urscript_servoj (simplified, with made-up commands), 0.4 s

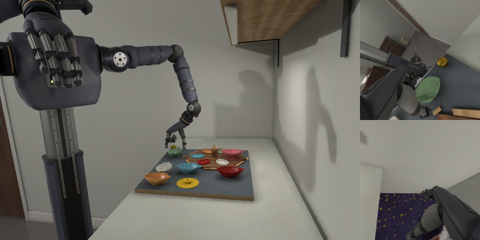R joints 85 32 -64 106 -124 100 -117, 580 -98 1256, 0 -1 -100, 100 -1 0, 96, tips 15 -12 123, 21 106 124, 4 106 125, -13 107 122, -28 104 102. L joints -4 98 -59 102 123 -56 -172, 159 479 895, 10 -17 -98, 86 51 0, 57, tips 14 3 124, 15 -95 125, 6 -43 74, -10 -40 66, -21 -40 59. Torso joints 840. Base. Camera 1072 -217 1250, -76 62 -19, 64 77 -6
right: servoj([1.4911, 0.5631, -1.1095, 1.8559, -2.1591, 1.7417, -2.0417])
right: rq_move(0)
right: set_thumb([0.015, -0.012, 0.123])
right: set_index([0.021, 0.106, 0.124])
right: set_middle([0.004, 0.106, 0.125])
right: set_ring([-0.013, 0.107, 0.122])
right: set_little([-0.028, 0.104, 0.102])
left: servoj([-0.0692, 1.7164, -1.0282, 1.7824, 2.1416, -0.9851, -3.0033])
left: rq_move(103)
left: set_thumb([0.014, 0.003, 0.124])
left: set_index([0.015, -0.095, 0.125])
left: set_middle([0.006, -0.043, 0.074])
left: set_ring([-0.010, -0.040, 0.066])
left: set_little([-0.021, -0.040, 0.059])
set_torso([0.840])
set_base([0.000, 0.000, 0.0000])

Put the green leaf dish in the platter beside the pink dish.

right: servoj([1.4960, 0.5525, -1.1125, 1.8581, -2.1607, 1.7504, -2.0336])
left: servoj([-0.0717, 1.7118, -1.0332, 1.7681, 2.1487, -0.9838, -3.0192])
left: rq_move(104)
left: set_thumb([0.015, 0.003, 0.124])
left: set_middle([0.006, -0.044, 0.074])
left: set_ring([-0.010, -0.041, 0.066])
set_base([0.000, 0.000, -0.0001])
